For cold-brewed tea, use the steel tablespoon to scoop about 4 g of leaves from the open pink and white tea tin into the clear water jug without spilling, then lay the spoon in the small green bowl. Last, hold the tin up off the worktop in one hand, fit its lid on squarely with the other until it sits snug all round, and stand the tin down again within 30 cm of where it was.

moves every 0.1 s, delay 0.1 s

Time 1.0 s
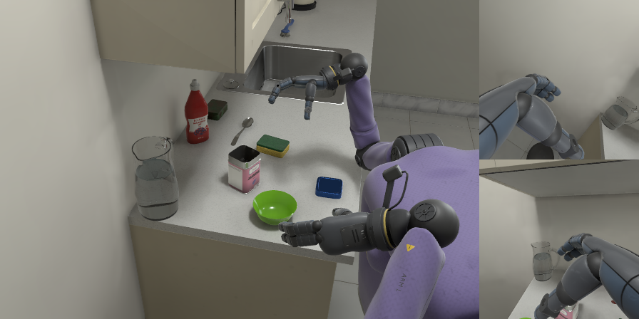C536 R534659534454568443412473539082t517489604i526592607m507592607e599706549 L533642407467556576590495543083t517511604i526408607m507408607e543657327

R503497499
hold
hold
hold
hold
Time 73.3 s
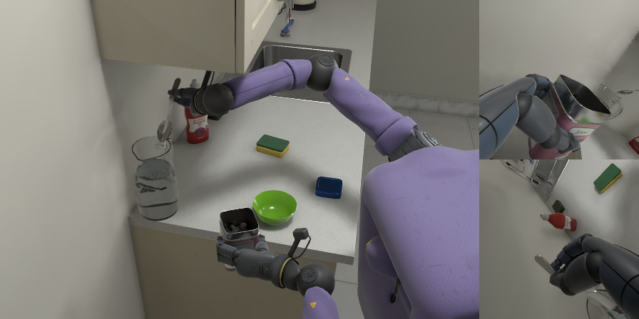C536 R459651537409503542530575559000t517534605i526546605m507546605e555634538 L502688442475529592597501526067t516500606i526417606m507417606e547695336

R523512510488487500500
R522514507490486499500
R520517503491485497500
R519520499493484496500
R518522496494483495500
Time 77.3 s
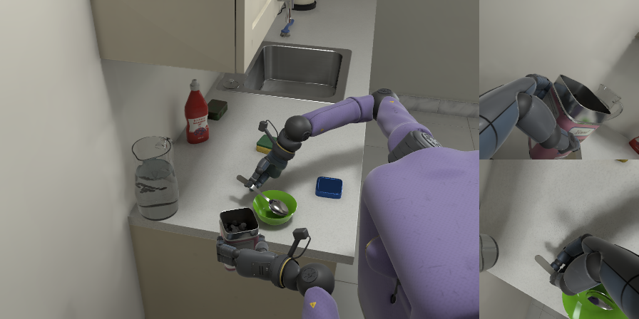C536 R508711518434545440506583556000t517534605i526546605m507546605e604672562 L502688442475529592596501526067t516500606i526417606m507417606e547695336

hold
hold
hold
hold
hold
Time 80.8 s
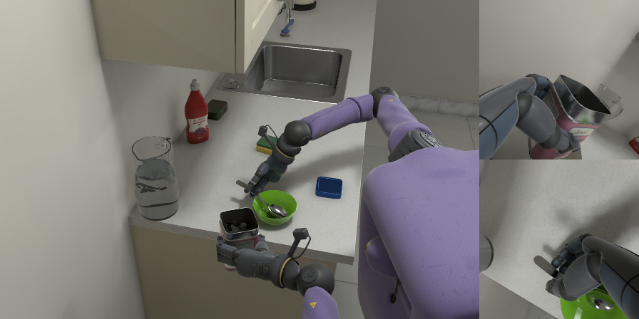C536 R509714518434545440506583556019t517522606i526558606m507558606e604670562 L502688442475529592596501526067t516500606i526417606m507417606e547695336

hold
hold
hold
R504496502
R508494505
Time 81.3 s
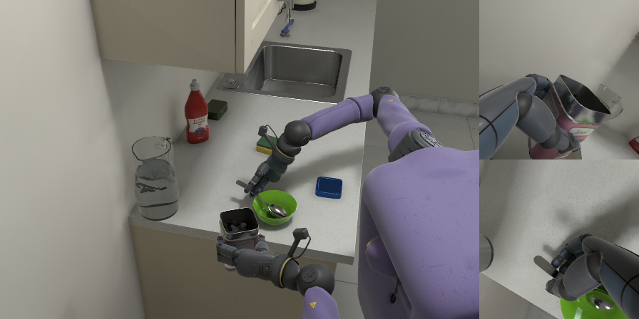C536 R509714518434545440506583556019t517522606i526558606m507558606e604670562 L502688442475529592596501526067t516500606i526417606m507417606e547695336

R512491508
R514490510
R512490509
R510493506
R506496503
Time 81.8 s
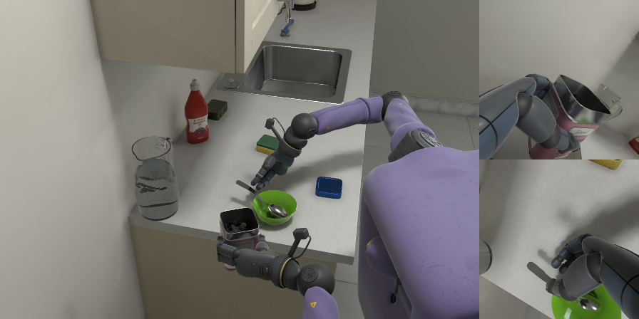C536 R514710523434545440506583556019t517522606i526558606m507558606e612674561 L502688442475529592597501526067t516500606i526417606m507417606e547695336

hold
hold
R504494501t500495500i500505500m500505500
R507489504500501500500t500483500i500517500m500517500
R511485507499503499500t500472500i500528500m500527500
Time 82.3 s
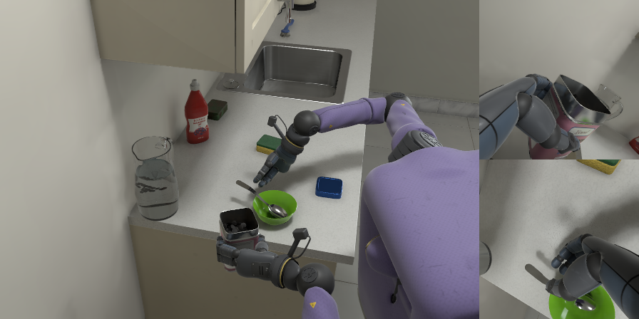C536 R515709524434545440506583556021t517522606i526559607m507559607e614674561 L502688442475529592596501526067t516500606i526417606m507417606e547695336

R513484508498505497500t500475499i500528500m500527500e508507498
R514486508497509496500t500482497
R514490506495512494500m500509499
R514494504494514493500
R513497504494516493500
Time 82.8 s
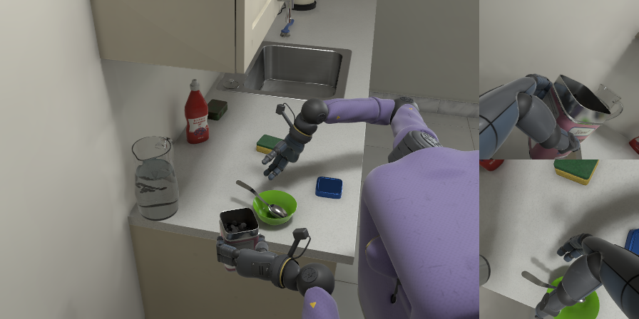C536 R521703529429547447518585550082t517491605i526591607m507591607e619677560 L502688442475529592596501526067t516500606i526417606m507417606e547695336

R513498504494517493500
R513498503493516492500
R512498503493516492500e498501500
R512498503493516492500e498502500
R512498503494516493500e499501500
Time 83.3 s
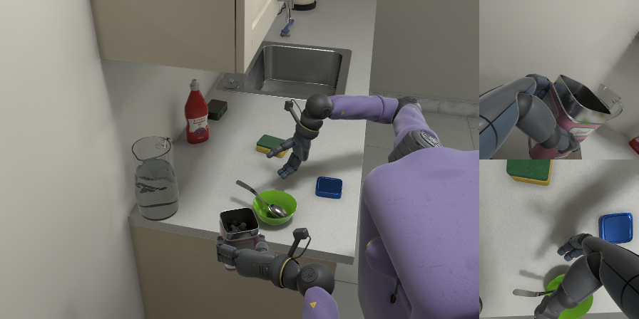C536 R527702532423552463543585530082t517489604i526592607m507592607e620677559 L502688442475529592596501526067t516500606i526417606m507417606e547695336

R512498503494516493500
R512498503494516492500
R512498504493516492500
R512498504493516493500
R512497504494516493500
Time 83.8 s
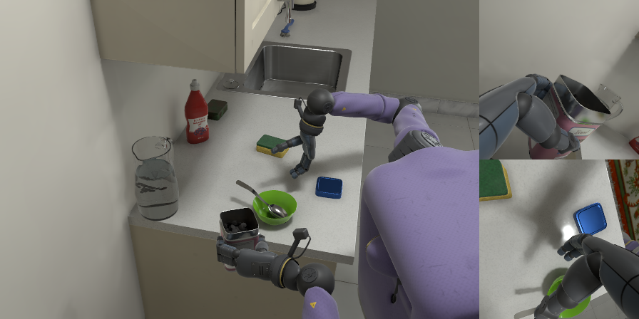C536 R533702534422559481560580503082t517489604i526592607m507592607e621677559 L502688442475529592596501526067t516500606i526417606m507417606e547695336

R512497503494517492500e499500501
R511498503493517492500e496502500
R511498503493516493500
R511497504494516493500
R512498503494516492500
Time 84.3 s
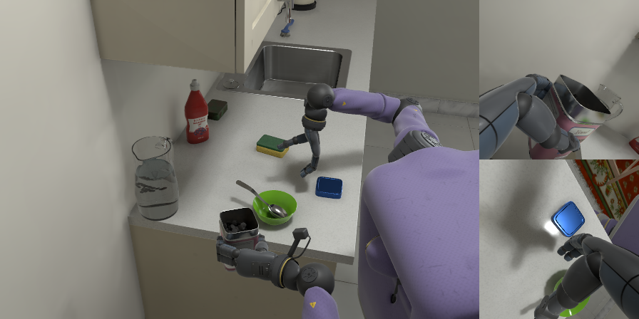C536 R539702537427569496567569474082t517489604i526592607m507592607e621678559 L502688442475529592596501526067t516500606i526417606m507417606e547695336

R511499502493516492500
R511500501493516492500
R512500500494516493500
R512501499494516493500e503502499
R512501499493516492500e502503499
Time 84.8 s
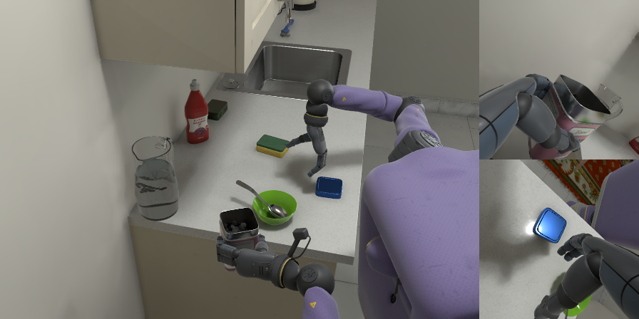C536 R545703539439579508564555446082t517489604i526592607m507592607e623677559 L502688442475529592596501526067t516500606i526417606m507417606e547695336

R511501499493516492500e501503499
R511502498494516493500
R511502498494516493500
R511502498493517492500
R511502498493517492500
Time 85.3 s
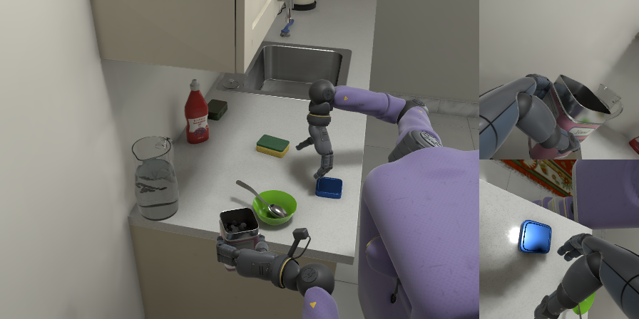C536 R551705539454588514550538422082t517489604i526592607m507592607e625678558 L502688442475529592596501526067t516500606i526417606m507417606e547695336

R511502498494516493500
R512502498494516493500e507503497
R512502498493516492500e507504497
R511502498493516492500e507503497
R511503498493516493500e509503496
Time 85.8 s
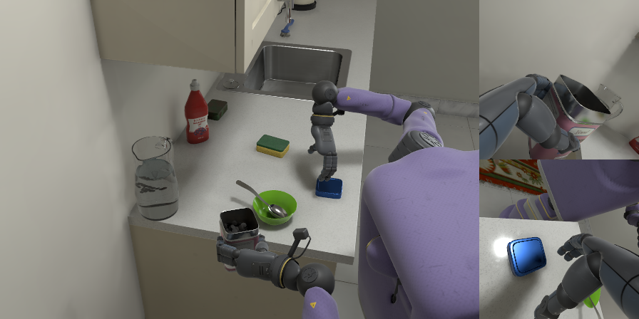C536 R557707539472595514527522406082t517489604i526592607m507592607e630679557 L502688442475529592596501526067t516500606i526417606m507417606e547695336

R511503498494516493500
R512503498494516492500
R511502499493516492500
R511502499493516493500
R510502499494515494500e508503495
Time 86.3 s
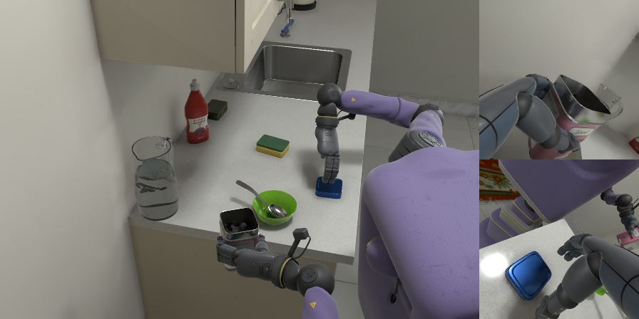C536 R563709538490599508499508400082t517489604i526592607m507592607e635680554 L502688442475529592596501526067t516500606i526417606m507417606e547695336

R509502498495513494500e508505495
R507501498497509496500
R505500499498505498500
R503499499499502499500
hold
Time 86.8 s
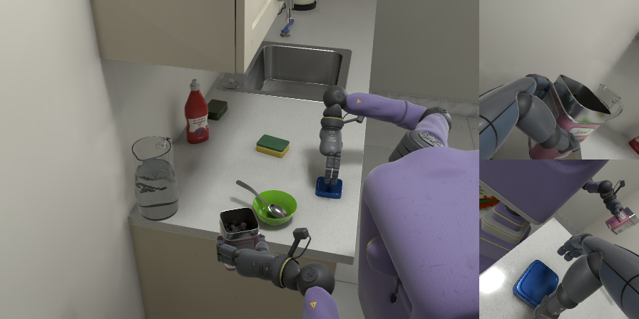C536 R567711538499600501479501402082t517489604i526592607m507592607e640681552 L502688442475529592596501526067t516500606i526417606m507417606e547695336

hold
hold
Rt500497499i500503499m500503499
Rt500491496i500509495m500509495
Rt500485492i500516490m500516490
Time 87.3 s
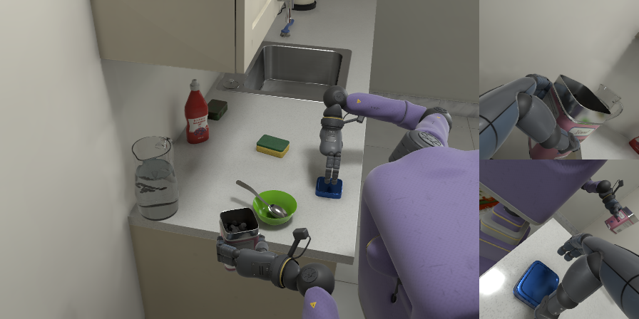C536 R567711538500600500479500402082t517489604i526593606m507593606e640681552 L502688442475529592596501526067t516500606i526417606m507417606e547695336

Rt498484489i500517488m500516488
Rt499489490i500512490m500512490
Rt501494494
Rt501497497
hold
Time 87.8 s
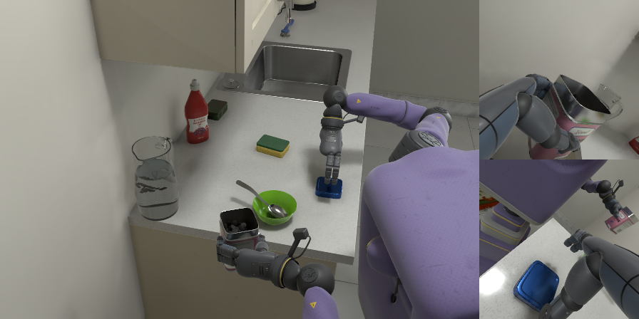C536 R567711538500600500479500402082t516470592i526612593m507612593e640681552 L502688442475529592596501526067t516500606i526417606m507417606e547695336

Rt500501501i500497503m500497503
R501501499t500508507i500488509m500488509
R501504499t500511508i500488509m500488509
R500509499i500493506m500493506
R500514499t500506504i500496503m500496503
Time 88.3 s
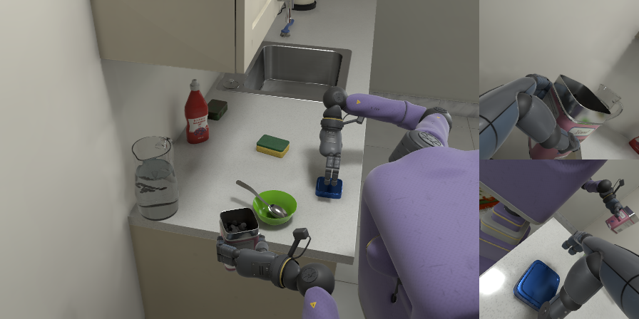C536 R567712538500600500479500402082t517475596i526603599m507603599e640681552 L502688442475529592596501526067t516500606i526417606m507417606e547695336

R500517499t500501501i500499500m500499500
R500517499t500502500i500491503m500495502e499505499
R500515498t500497498i500499501m500499501
R501513499t500502501m500501500
R501509499t500510504i500493502m500497501
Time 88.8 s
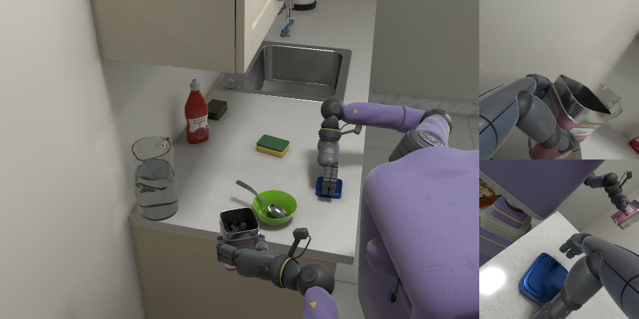C536 R567721537500600500479500402082t517481599i526597603m507597603e640682551 L502688442475529592596501526067t516500606i526417606m507417606e547695336

R501506499t500502501i500500499m500501500
R501504499t500497498i500501499
Rt500496498i500503499m500503499
R501500499
Rt501500500
